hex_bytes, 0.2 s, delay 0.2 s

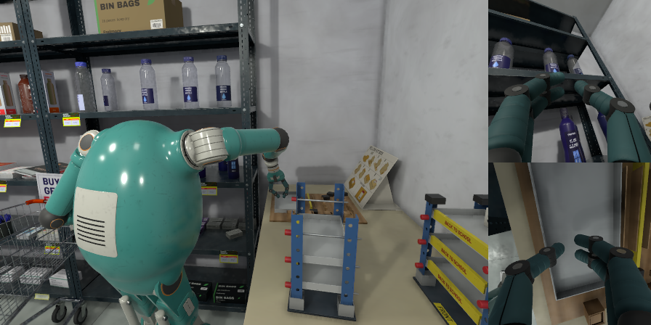R 178 475 1361, 26 95 16, 96 -22 -19, 13, tips 0 -15 146, 12 14 147, -12 14 147. L -434 219 1267, 45 -83 34, 84 26 -47, 13, tips 0 15 145, 12 -15 146, -12 -15 146. Base. Camera 539, -1 21 98, 100 3 0

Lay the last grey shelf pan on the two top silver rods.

84D7858087BE8217A0E58800800800800800800800800800800800800800800800E5F800800800800800800800800800800800800
